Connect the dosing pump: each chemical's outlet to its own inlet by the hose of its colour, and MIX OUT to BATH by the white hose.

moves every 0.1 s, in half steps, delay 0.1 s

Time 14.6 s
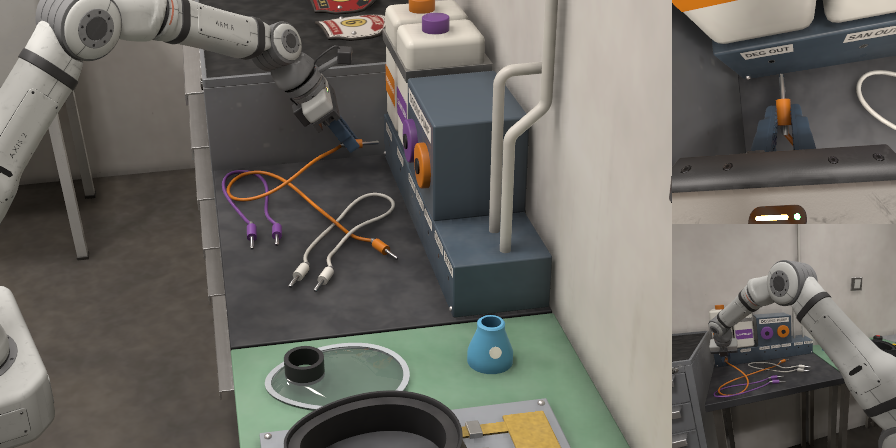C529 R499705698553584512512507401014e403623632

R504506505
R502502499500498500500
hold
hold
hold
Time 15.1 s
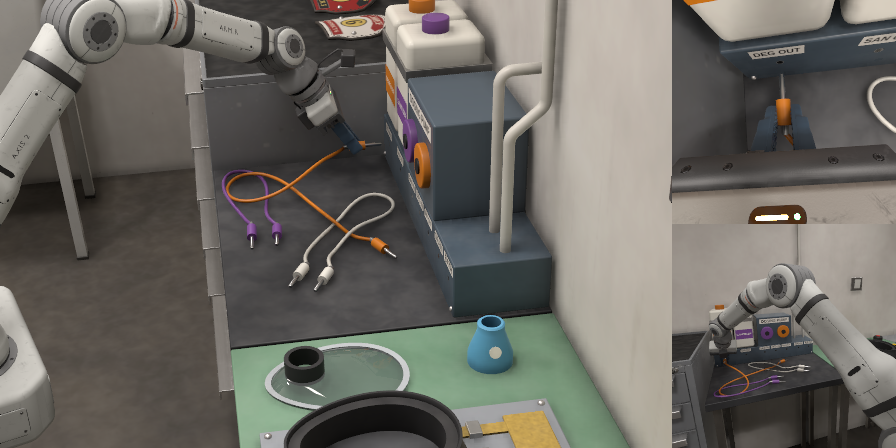C529 R500706699553583514515507401014e404624633

R503500501499500503500
R507502502498500505500
R511502502
R513502500
R513498501
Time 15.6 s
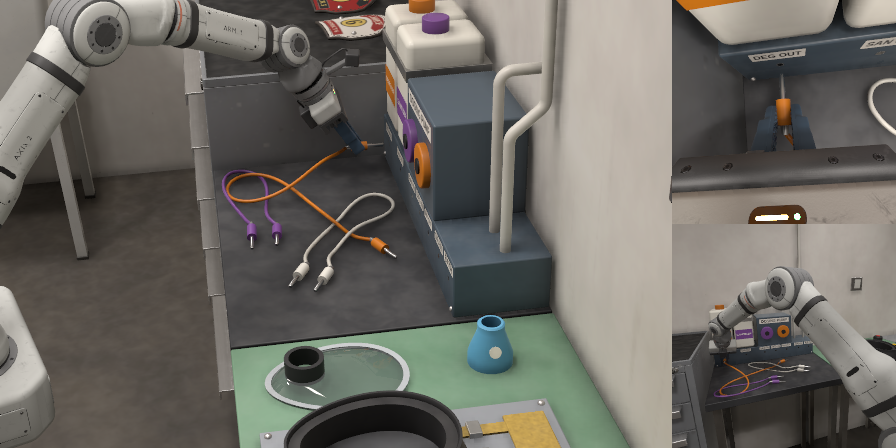C529 R501706700551585513515507401014e406626634

R513498501
R516498503
R520500501
R522500502
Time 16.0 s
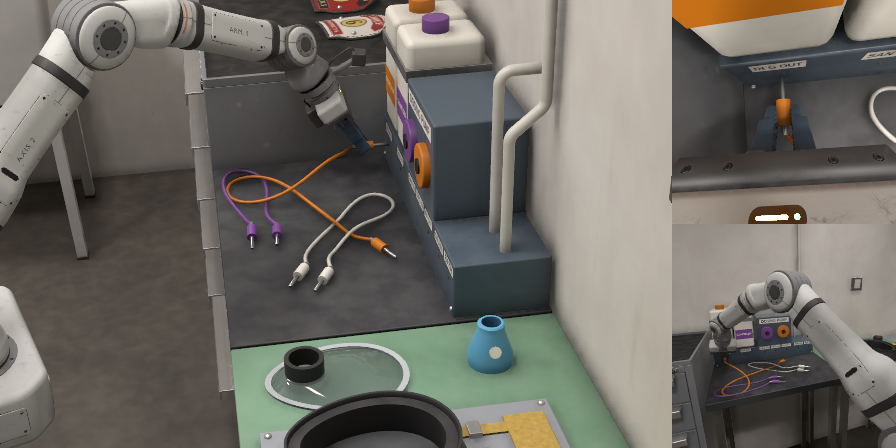C529 R504706700551585513515507401014e408628634

R522502502
R522500502
R527502503501500497500
R529502502500500496500
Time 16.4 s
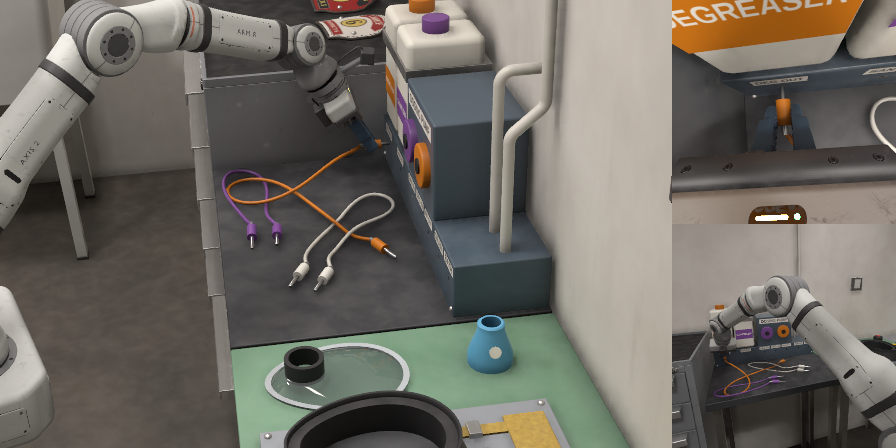C529 R508706701551585513515507401014e410631635

R533502503
R538502505
R540502504502500495500
R537502503
